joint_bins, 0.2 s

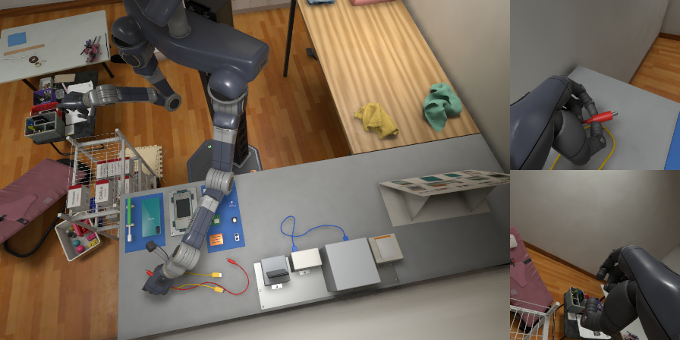R joints 71 -3 -63 133 -49 -79 36, 378 -402 187, 25 -44 -86, 42 -75 50, 17, tips 17 25 106, 17 69 108, 7 43 74, -10 40 66, -21 39 60. L joints 20 49 -3 53 35 -69 -6, 682 268 86, 4 -48 -88, -100 -8 0, 2, tips 17 -34 106, 19 -56 108, 6 -45 63, -10 -43 56, -22 -42 51. Torso joints 574. Base. Camera 536 624 1157, -34 -24 -91, -55 83 -1

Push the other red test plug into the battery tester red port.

128 128 128 128 128 128 128 46 128 128 128 128 128 128 128 128 128 128 128 128 128 128 128 129 132 130 137 112 129 158 0 128 128 128 128 128 128 128 128 128 128 128 128 128 128 128 128 128 128 128
